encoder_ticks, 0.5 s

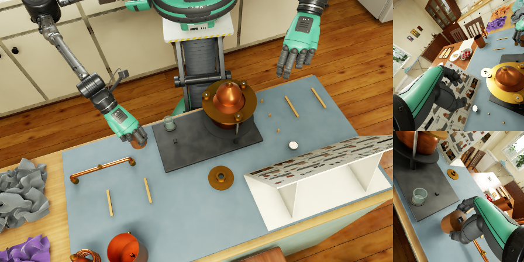R joints 113 72 -122 108 101 -39 -15, 486 -257 99, 0 0 -100, 73 69 0, 48, tips 14 15 124, 24 78 125, 6 77 125, -10 42 56, -22 42 51. L joints 133 69 -106 115 97 -61 20, 480 202 342, 13 -6 -99, -87 47 -14, 37, tips 16 -20 124, 24 -73 126, 6 -73 125, -9 -40 66, -21 -39 59. Torso joints 313. Base. Camera 999 -45 929, -52 -1 -85, 9 99 -7
3330,2868,657,3273,3193,1609,1879,48,14,15,124,24,78,125,6,77,125,-10,42,56,-22,42,51,3560,2838,847,3353,3152,1354,2270,37,16,-20,124,24,-73,126,6,-73,125,-9,-40,66,-21,-39,59,313,0,0,2048

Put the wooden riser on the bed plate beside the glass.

3340,2706,652,3322,3041,1650,2173,33,18,52,114,22,58,121,5,58,119,-10,42,56,-21,42,51,3562,2838,849,3352,3154,1351,2271,37,15,-20,124,24,-73,126,6,-73,126,-10,-40,66,-21,-39,59,312,0,0,2048
